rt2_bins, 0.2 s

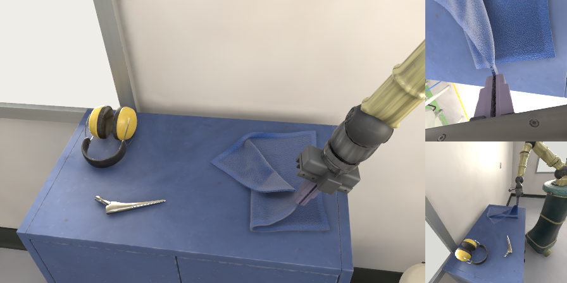R 487 -76 106, 28 33 -90, -60 -68 -43, 3. Camera 110 374 811, 61 -39 -69, -58 -81 -5

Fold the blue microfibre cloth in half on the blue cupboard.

0 119 119 121 129 127 130 246
